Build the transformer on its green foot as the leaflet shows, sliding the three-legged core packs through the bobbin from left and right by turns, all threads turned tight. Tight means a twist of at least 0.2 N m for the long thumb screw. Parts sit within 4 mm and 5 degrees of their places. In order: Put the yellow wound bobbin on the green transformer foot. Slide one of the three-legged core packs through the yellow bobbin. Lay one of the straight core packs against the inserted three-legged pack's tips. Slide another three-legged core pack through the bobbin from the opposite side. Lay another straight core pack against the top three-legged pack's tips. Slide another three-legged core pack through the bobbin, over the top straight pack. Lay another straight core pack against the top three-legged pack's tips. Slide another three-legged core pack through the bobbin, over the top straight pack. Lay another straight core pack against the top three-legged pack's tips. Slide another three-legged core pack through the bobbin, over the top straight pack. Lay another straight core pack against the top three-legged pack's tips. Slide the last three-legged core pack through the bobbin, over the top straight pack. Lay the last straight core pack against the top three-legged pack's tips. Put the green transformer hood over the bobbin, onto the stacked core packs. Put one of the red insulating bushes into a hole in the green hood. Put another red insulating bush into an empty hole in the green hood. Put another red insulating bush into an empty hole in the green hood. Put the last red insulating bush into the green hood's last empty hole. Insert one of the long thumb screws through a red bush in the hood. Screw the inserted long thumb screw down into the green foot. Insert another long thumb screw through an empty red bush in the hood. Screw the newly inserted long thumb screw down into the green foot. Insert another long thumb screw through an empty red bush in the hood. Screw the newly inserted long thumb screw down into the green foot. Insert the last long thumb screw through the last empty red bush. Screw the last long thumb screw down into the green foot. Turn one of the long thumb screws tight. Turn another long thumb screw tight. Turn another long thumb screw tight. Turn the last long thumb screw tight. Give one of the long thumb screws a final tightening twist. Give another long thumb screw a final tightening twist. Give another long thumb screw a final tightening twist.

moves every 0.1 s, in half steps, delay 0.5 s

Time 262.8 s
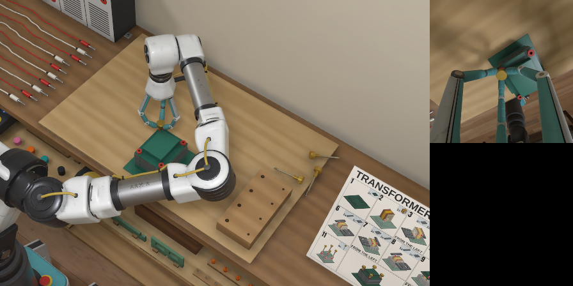C554 R482857528500600500465500406019t500484699i514508699m486508699e513799445

R497496499500640500500
R496496499500640500500
R496496499500640500500e494482494
R496496499500624500500t500510497i484492494m515491494
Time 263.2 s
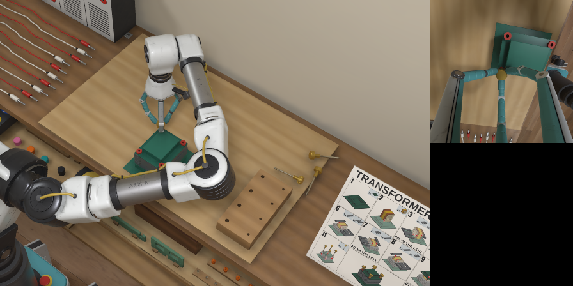C554 R482857528500600500407500463019t500484699i514508699m486508699e512796445

R496496499500548500500t500504499i495498498m505497498
R496496499500460500500t500499500i500501500m499500500
R496496499500394500500i501501500m499501500
R497496499500370500500t500499500i502501500m499502500e507520502
